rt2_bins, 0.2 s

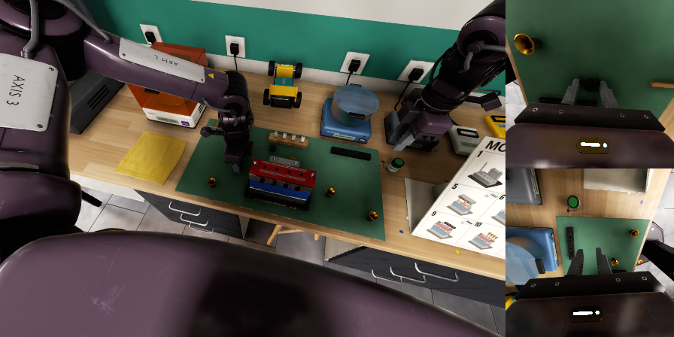R 530 -266 945, 0 0 -100, -99 -13 0, 24. L 461 147 787, 0 0 -100, 100 0 0, 38. Base. Camera 122 16 1360, 49 13 -86, 24 -97 0

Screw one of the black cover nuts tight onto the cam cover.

0 128 128 128 128 128 128 200 128 128 127 128 128 128 166 128 128 128
